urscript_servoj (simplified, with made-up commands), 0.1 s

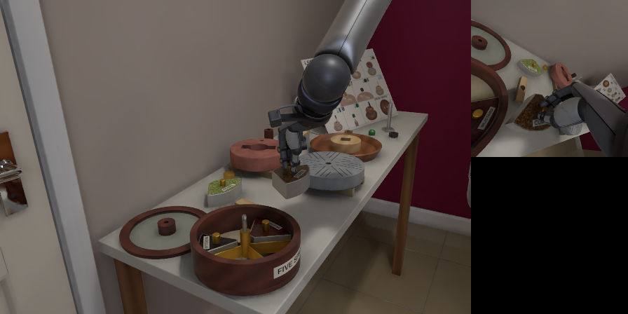R joints 140 38 18 136 -122 -62 137, 409 -208 135, 0 1 -100, 75 -66 0, 7, tips 13 29 105, 20 49 106, 6 49 106, -8 34 50. Torso joints 730. Base. Camera 130 413 418, 51 -78 -36, -85 -53 -5
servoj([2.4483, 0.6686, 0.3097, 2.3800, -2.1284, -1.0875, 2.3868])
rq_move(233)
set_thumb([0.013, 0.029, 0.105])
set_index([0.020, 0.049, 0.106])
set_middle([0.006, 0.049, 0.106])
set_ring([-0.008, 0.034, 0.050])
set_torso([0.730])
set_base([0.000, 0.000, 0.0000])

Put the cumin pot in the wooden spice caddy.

servoj([2.4783, 0.6908, 0.2632, 2.2689, -2.2935, -0.7571, 1.9865])
rq_move(255)
set_thumb([0.014, 0.038, 0.102])
set_index([0.019, 0.044, 0.104])
set_middle([0.005, 0.045, 0.104])
set_ring([-0.008, 0.035, 0.049])
